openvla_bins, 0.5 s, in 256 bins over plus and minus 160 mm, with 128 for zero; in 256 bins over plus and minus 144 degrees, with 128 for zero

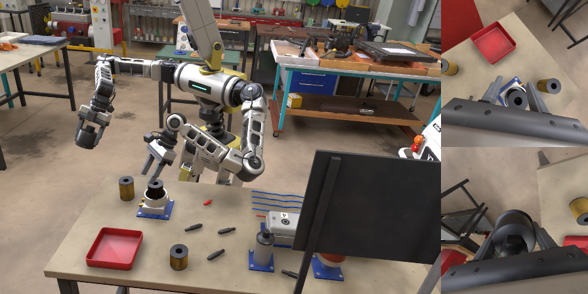R -526 -34 1282, -38 92 12, 93 38 3, 69. L -246 98 1108, -48 86 14, -58 -44 69, 50. Base. Camera 822, 7 -87 -49

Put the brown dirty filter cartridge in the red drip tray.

128 128 128 128 128 128 137 149 125 167 128 129 129 229 128 128 128
